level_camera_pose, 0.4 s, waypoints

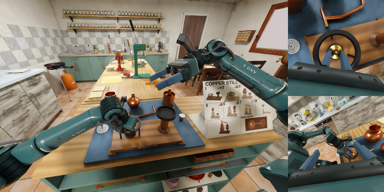R 41 128 312, -89 41 -19, -12 18 98, 110. L -74 383 332, 14 91 40, 94 0 -33, 27. Base. Head -17 31. Camera 458, 0 51 86, 100 0 0
R510532328411541481488518598110 L482596333514591540594500467027 B500500500 E500500

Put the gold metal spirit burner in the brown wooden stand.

R510532328411541482489518598110 L480590330515591539594499466027
